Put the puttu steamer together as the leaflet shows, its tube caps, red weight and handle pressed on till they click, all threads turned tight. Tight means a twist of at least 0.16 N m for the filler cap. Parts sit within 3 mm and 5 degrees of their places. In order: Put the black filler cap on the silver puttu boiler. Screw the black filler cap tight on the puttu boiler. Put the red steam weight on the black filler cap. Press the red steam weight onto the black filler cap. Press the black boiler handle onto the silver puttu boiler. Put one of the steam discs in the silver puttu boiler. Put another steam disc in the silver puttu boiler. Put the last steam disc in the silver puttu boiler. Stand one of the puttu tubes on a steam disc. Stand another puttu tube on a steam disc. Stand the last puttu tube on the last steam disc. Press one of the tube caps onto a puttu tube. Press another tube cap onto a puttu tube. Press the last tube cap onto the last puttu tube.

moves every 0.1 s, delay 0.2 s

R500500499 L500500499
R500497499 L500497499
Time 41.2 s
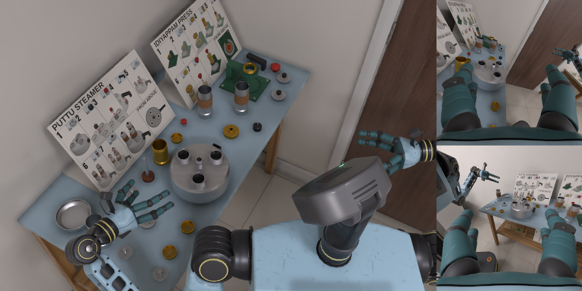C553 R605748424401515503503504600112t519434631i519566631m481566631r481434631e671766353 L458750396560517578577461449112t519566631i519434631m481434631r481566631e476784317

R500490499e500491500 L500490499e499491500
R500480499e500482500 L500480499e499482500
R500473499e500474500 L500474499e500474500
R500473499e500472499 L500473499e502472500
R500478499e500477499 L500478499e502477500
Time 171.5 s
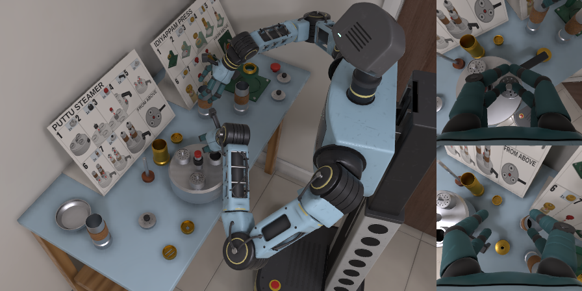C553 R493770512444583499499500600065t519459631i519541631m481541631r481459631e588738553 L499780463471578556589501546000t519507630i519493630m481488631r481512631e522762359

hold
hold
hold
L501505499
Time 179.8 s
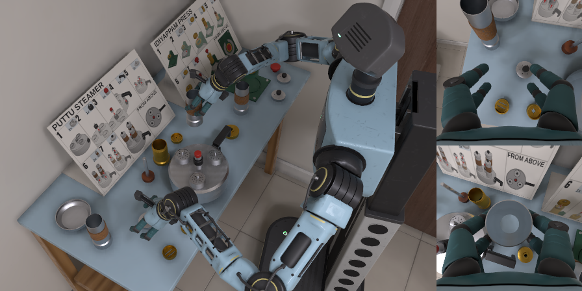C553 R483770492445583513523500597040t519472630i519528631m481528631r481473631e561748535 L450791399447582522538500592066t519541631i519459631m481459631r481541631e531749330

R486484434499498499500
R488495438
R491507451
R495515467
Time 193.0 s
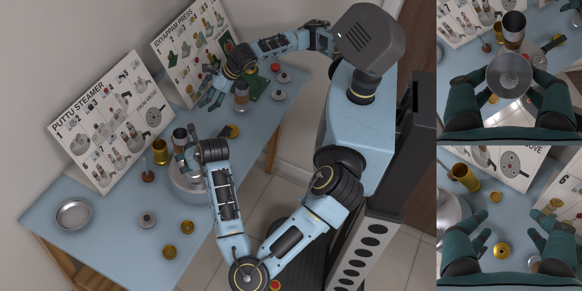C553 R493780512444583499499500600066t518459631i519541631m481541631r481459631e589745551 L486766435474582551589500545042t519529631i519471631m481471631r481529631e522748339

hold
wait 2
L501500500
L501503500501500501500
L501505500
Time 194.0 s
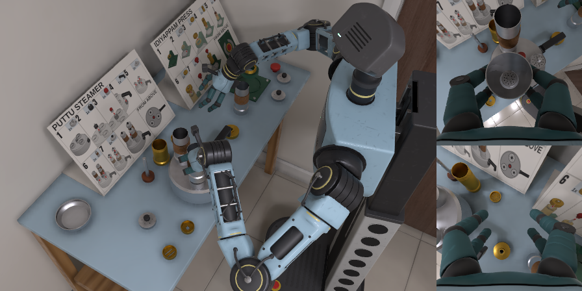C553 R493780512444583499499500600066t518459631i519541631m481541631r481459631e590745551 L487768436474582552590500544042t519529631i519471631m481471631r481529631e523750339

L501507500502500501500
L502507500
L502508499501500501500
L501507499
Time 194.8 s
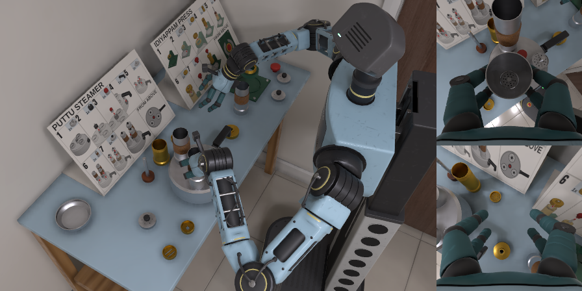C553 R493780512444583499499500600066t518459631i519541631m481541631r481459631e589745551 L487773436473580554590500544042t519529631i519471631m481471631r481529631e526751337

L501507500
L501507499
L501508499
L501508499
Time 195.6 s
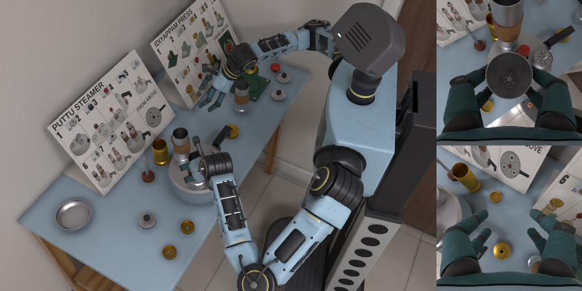C553 R493780512444583499499500600066t518459631i519541631m481541631r481459631e589745551 L487778436473580554590500544042t519529631i519471631m481471631r481529631e527752336

L501499499
hold
hold
hold
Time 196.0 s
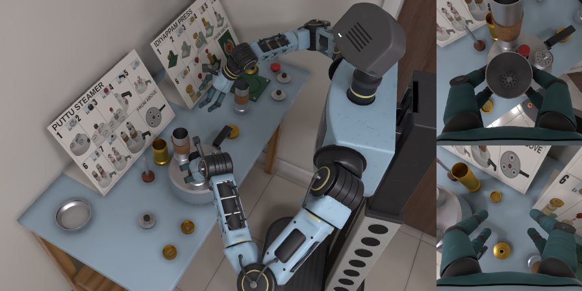C553 R493780512444583499499500600066t518459631i519541631m481541631r481459631e589745551 L487778436473580554590501544042t519529631i519471631m481471631r481528631e527752336

hold
Lt500489497i500519494m500519494r500482495
Lt500496500i500508499m500508499r500493499
Lt500501500i500499500m500499500r500501500
Lt500503500i500497500m500497500r500503500
Lt500504500i500495500m500495500r500505500
Lt500510500i500489500m500489500r500510500
Lt500508500i500491500m500491500
Li500494500m500494500r500506500
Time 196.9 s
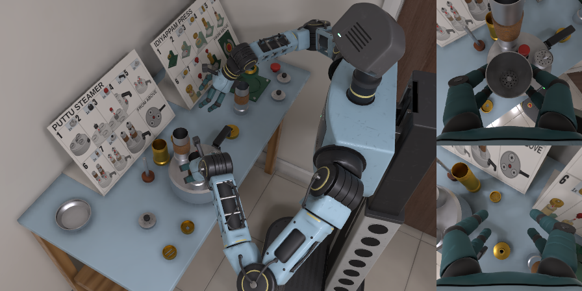C553 R493780512444583499499500600066t518459631i519541631m481541631r481459631e589745551 L487778436473580554590500544050t519533631i519467631m481467631r481533631e527751336

hold
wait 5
R509498505500498500500 L501490500
R518497512500495500500 L501478500
R532493523500490500500 L501462499
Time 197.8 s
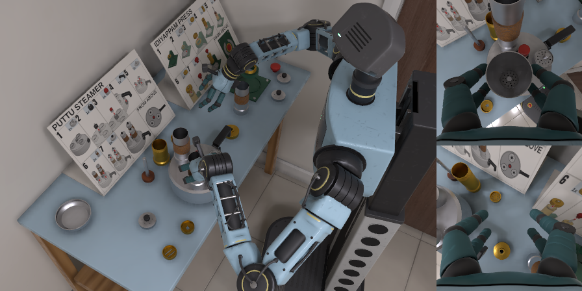C553 R493780512444583499499500600066t518459631i519541631m481541631r481459631e590744551 L487778436473580554590500544064t519540631i519460632m481460631r481540631e527751336

R543489531500486499500 L500448498500499500500
R552486536500482499500 L495442490500494500500
R556485538500479498500 L489442480500489499500t500494500i500505499m500506500r500494500
R556487538500479498500 L479460466499484499500t500488500i500511499m500512500r500488500
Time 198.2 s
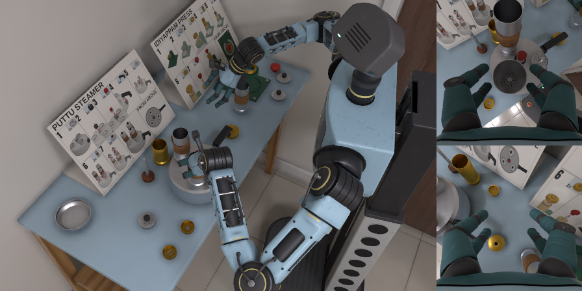C553 R503779518444583494489500599066t518459631i519541631m481541631r481459631e605730557 L487767436473580554590500544065t519540631i519460632m481460631r481540631e523748338

R553491537500481499500 L472481454499480499500t500488500i500511500m500512500r500488500
R543499532500487500500 L468505448499477499500t500490500i500512500m500511500r500489500
R531505525501492500500 L468523447499476499500t500496499i500506499m500506499r500494499
R519506516 L470536450499475499500t500497500i500504500m500504500r500496500
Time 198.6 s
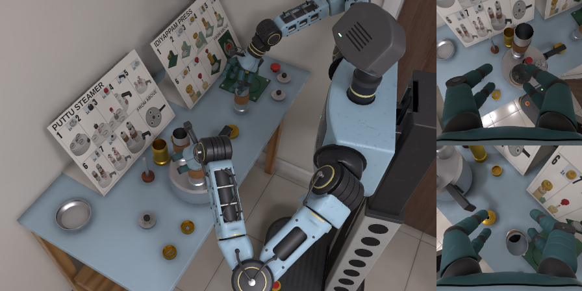C553 R520776529449584482467501594066t518459631i519541631m481541631r481459631e620702555 L480755426465580548581500559044t519529631i519469631m481470631r481530631e524743333

L472544454498475499500t500496500i500507499m500507499r500493499
R505502504500499500500 L474550457498476499500t500490498i500515496m500515496r500486496
L476553460498476499500t500498500i500504500m500504500r500496500
L479555463498478499500t500502501i500497501m500496501r500504501
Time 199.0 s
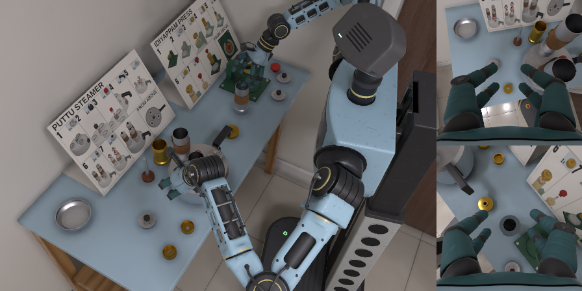C553 R526777534449584480463500593066t518459631i519541631m481541631r481459631e622697553 L470766411455581537563499578032t519524631i519476631m481477631r481523630e531741325

L482554468499481500500
L486547475499486500500
L491537482499491500500
L495524489499495500500
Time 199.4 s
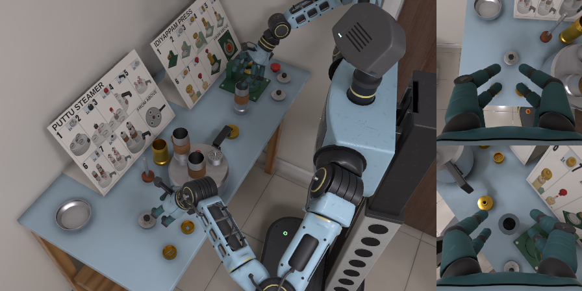C553 R526777535449584479462500593066t518459631i519541631m481541631r481459631e622697553 L463782400449582525544499590030t519524631i519477631m481477631r481523631e536744324

hold
hold
hold
L501500500
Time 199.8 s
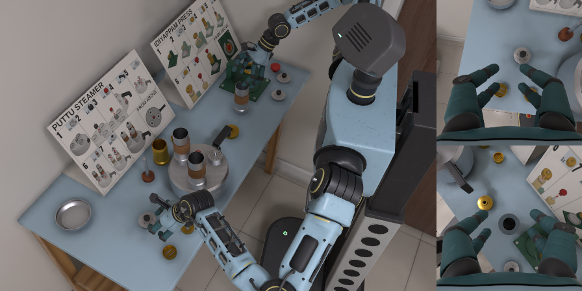C553 R526777535449584479462500593066t518459631i519541631m481541631r481459631e622697553 L461790396448583522538500592032t519524631i519476631m481476631r481524631e537745324

hold
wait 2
R501509499
R501520498
R501534498
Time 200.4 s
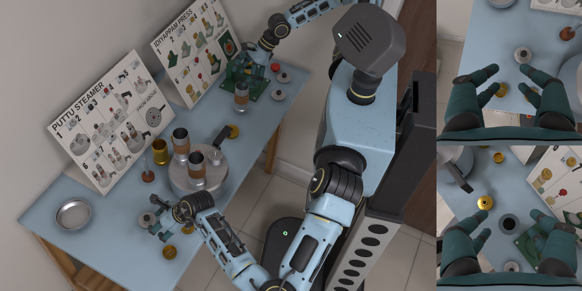C553 R526778535449584480462500593066t518459631i519541631m481541631r481459631e622697553 L461790396448583521538500592032t519524631i519476631m481476631r481524631e537745324

R501542499
R501544500
R502541499t500506500i500495500m500495500r500505500
R502533499
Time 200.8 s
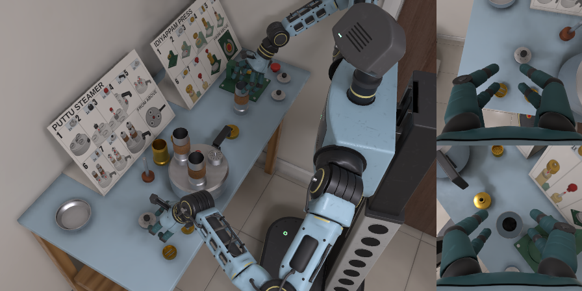C553 R526789534449584479462500593066t518459631i519541631m481541631r481459631e619704555 L461790396448583521538500592032t519524631i519476631m481476631r481524631e537745324

R502525499m500495500r500505500
R501516499t500505500i500495500m500495500r500505500
R501508500t500505500i500495500m500495500r500505500
Rt500505500i500495500m500495500r500505500
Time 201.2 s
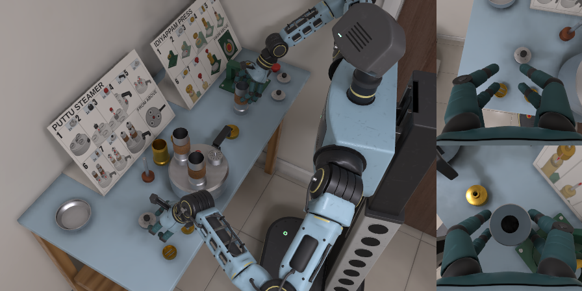C553 R526799534449584479462500593055t518465631i519536631m481536631r481464631e617710557 L461790396448583521538500592032t519524631i519476631m481476631r481524631e537745324

R501500500t500505500i500495500m500495500r500505500
Rt500505500i500495500m500495500r500505500
Rt500505500i500495500m500495500r500505500
Rt500499500i500499500m500500499r500505500
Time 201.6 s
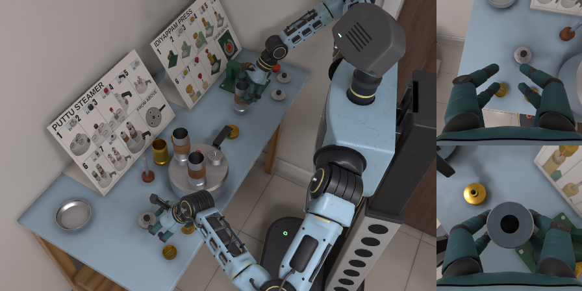C553 R526800534449584479462500593044t518471631i519531631m481531631r481469631e617710557 L461790396448583521538500592032t519524631i519476631m481476631r481524631e537745324

Rt500505499i500491498m500491498r500508498
Rt500511498i500482496m500482496r500517496
Rt500516496i500475493m500475493r500524493
Ri500477493r500523493
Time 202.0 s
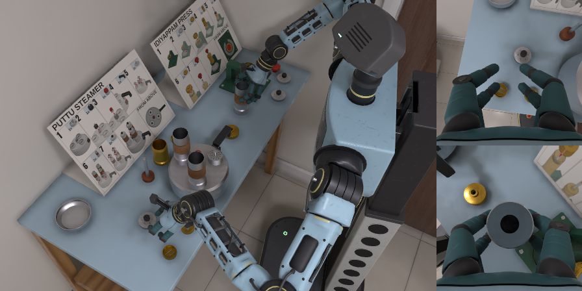C553 R526800534449584479462500593041t518472631i519529631m481530631r481471631e617710557 L461790396448583521538500592032t519524631i519476631m481476631r481524631e537745324

hold
R500498499
R500491498
R499483495
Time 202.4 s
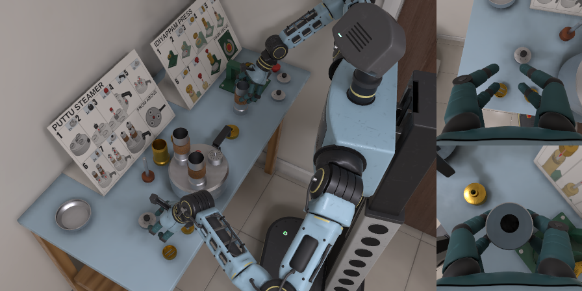C553 R526799534449584480462500593039t519473631i519528631m481529631r481472631e617710557 L461790396448583521538500592032t519524631i519476631m481476631r481524631e537745324

R497471486500499499500
R493462475500498499500
R489457462500497499500
R486455454500497499500
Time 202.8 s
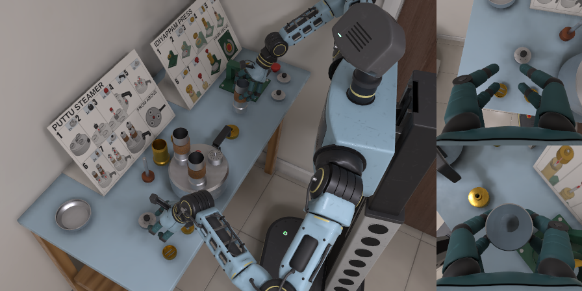C553 R525793531450584479462500592038t519473631i519528631m481529631r481472631e618707556 L461790396448583521538500592032t519524631i519476631m481476631r481524631e537745324

R485456448501496499500
R484458445501496499500
R483460443501496499500
R482462442500496499500e456562499
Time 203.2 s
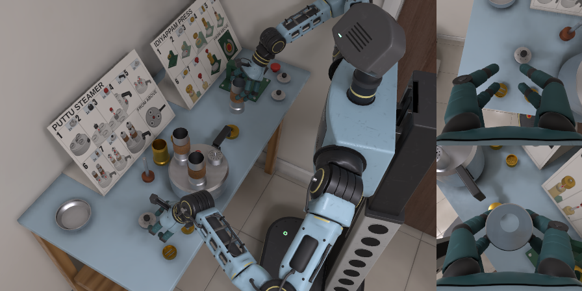C553 R520779516452585478458500591038t519473631i519528631m481528631r481472631e615713557 L461790396448583521538500592032t519524631i519476631m481476631r481524631e537745324

R481465440500496500500e444563493
R481468438501496500500
R480471436501496499500
R480474435501496499500
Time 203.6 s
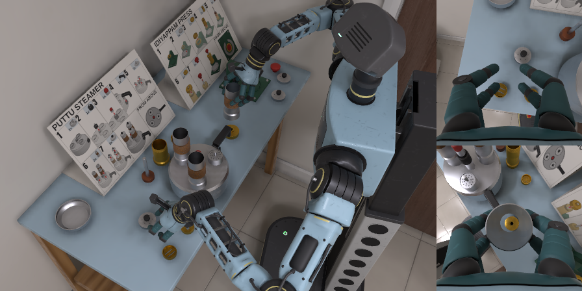C553 R514768498454586476454500589038t519473631i519528631m481528631r481472631e600732556 L461790396448583521538500592032t519524631i519476631m481476631r481524631e537745324

R480478434501496499500
R481484433501496500500
R482494435500496500500
R484505440500496500500
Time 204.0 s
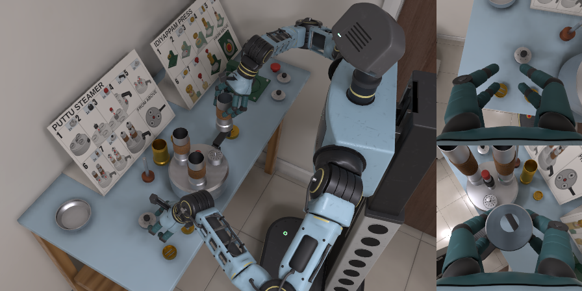C553 R507762478457587476451500587038t519473631i519528631m481528631r481472631e575744546 L461790396448583521538500592032t519524631i519476631m481476631r481524631e537745324

R488514454
R493518469
R497514484
R500509493
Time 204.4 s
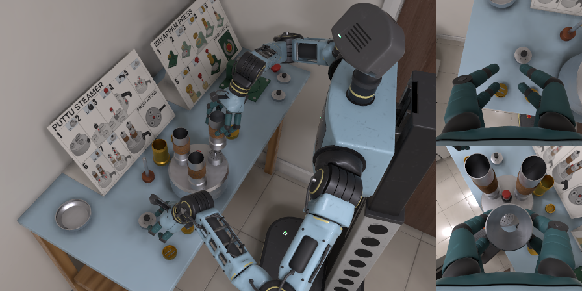C553 R502764462458587475448500586038t519473631i519528631m481528631r481472631e562748535 L461790396448583521538500592032t519524631i519476631m481476631r481524631e537745324

hold
hold
hold
hold
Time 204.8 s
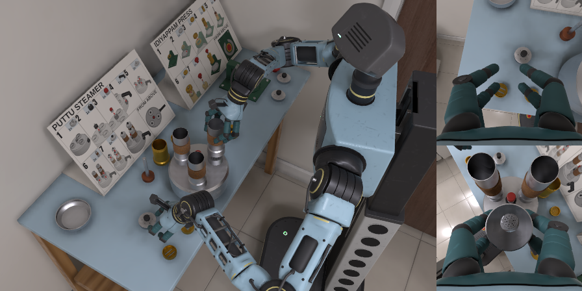C553 R502767460458587474448500585038t519473631i519528631m481528631r481472631e561749534 L461790396448583522538500592032t519524631i519476631m481476631r481524631e537745324

hold
hold
R501499501
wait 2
R501500501
R501503501
R500505501
R500507501
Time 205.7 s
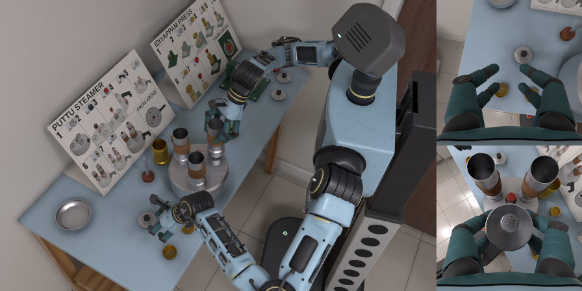C553 R502767460458587474448500585038t519473631i519528631m481528631r481472631e562749534 L461790396448583522538500592032t519524631i519476631m481476631r481524631e537745324

R500507501
R501507500500500501500
R501507500
R501507500
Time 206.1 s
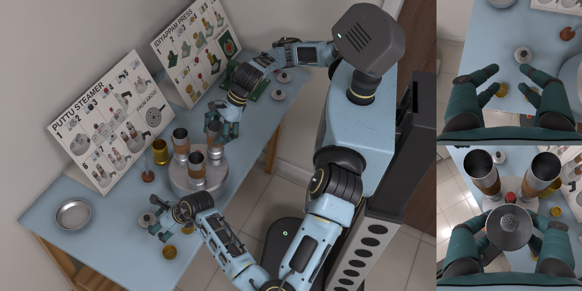C553 R501769460457587474448500585038t519473631i519528631m481528631r481472631e563750534 L461790396448583522538500592032t519524631i519476631m481476631r481524631e537745324

R501507501e503500503
R501508501
R501507501
R501507500
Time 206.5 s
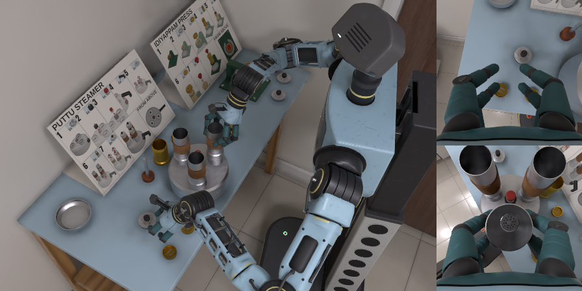C553 R501772460457586474448500585038t519473631i519528631m481528631r481472631e564751535 L461790396448583522538500592032t519524631i519476631m481476631r481524631e537745324

R501507500
R502507500
R502507500
R501507501
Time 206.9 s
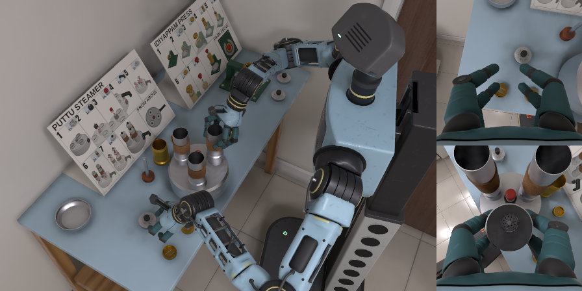C553 R501774460457586474448500585038t519473631i519528631m481528631r481472631e564751535 L461790396448583522538500592032t519524631i519476631m481476631r481524631e537745324

R501507501
R501507501
R501507501
R501507501
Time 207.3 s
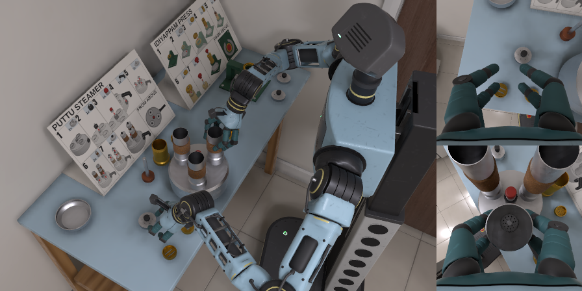C553 R501777460457586474448500585038t519473631i519528631m481528631r481472631e565752535 L461790396448583522538500592032t519524631i519476631m481476631r481524631e537745324

R501507501
hold
R502504501
R501499501
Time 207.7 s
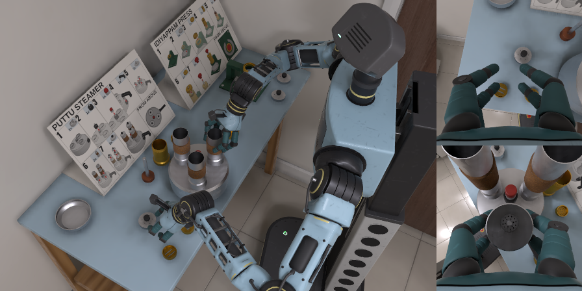C553 R501778460457586474448500585038t519473631i519528631m481528631r481472631e566753535 L461790396448583522538500592032t519524631i519476631m481476631r481524631e537745324

hold
Rt499514496i501479494m501478494r501522493
hold
hold
hold
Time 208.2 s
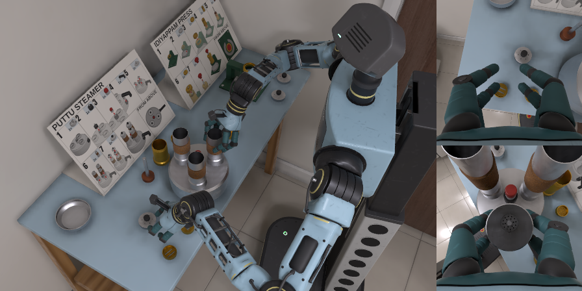C553 R501778460457587474448500585040t519472631i519529631m481530631r481471631e566753535 L461790396448583522538500592032t519524631i519476631m481476631r481524631e537745324

Rt500508498i501488497m501487497r501512497
Rt500501500i500499500m500499500r500501500
Rt500498500i500502500m500502500r500498500
Rt500496500i500504500m500504500r500496500
Rt500491500i500509500m500509500r500491500
Rt500487500i500512500m500512500r500488500
Rt500491500i500509500m500508500r500491500
Rt500496500i500504500r500496500
Ri500501500
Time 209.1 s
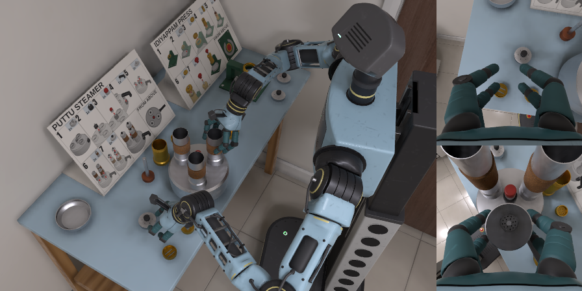C553 R501778460457586474448500585060t519461631i519538631m481539631r481462631e566753535 L461790396448583522538500592032t519524631i519476631m481476631r481524631e537745324

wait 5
R502498500 L501498500
R502493500e500493500 L501492500e499494501
R501484500e500485500 L501484500e499485501
R501475500e500476500 L501474501e499477501
R501467500e499471500 L502467501e499471501
